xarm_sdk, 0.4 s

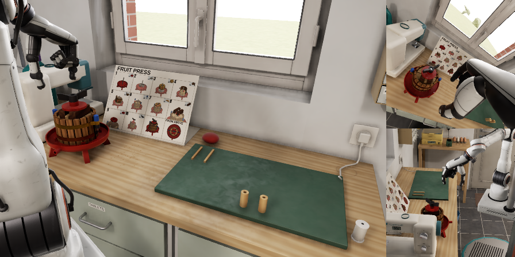R 308 454 335, 1 2 -100, 97 25 2, 58, tips 21 12 176, 21 121 178, 9 62 106, -14 57 94, -30 55 85. Base. Camera -15 -449 582, 65 63 -42, 71 -71 3
arm.set_servo_cartesian([307.9, 453.8, 334.9, 179.1, -0.7, 104.4])
arm.set_gripper_position(364)
arm.move_thumb(20.7, 11.9, 176.5)
arm.move_index(21.1, 121.1, 177.9)
arm.move_middle(8.9, 62.0, 105.5)
arm.move_ring(-13.8, 57.0, 94.1)
arm.move_little(-30.2, 55.2, 84.8)
base.move(0.0, 0.0, 0.0)

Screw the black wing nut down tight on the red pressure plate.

arm.set_servo_cartesian([297.9, 441.3, 335.7, 179.9, 0.1, 104.5])
arm.set_gripper_position(570)
arm.move_thumb(21.2, -11.7, 176.1)
arm.move_index(21.5, 143.5, 177.6)
arm.move_middle(8.9, 62.1, 104.7)
arm.move_ring(-13.8, 57.1, 94.2)
arm.move_little(-29.9, 55.1, 84.8)
